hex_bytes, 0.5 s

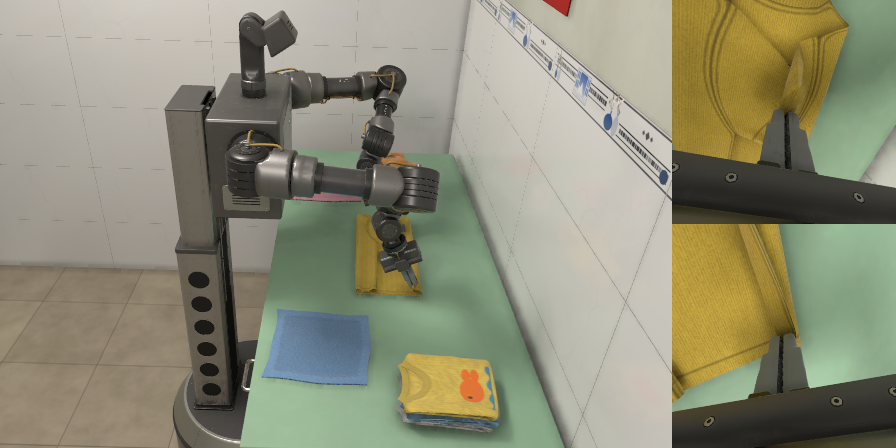R 250 1020 1332, 42 91 -1, 91 -42 -1, 2. L 202 986 1633, 36 93 -1, 93 -36 -1, 2. Base. Camera 1838, 2 53 85, 100 -3 0

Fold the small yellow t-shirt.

7FF77184E70E7FB7FEFCE7FC66093D73C802805FA4800800800
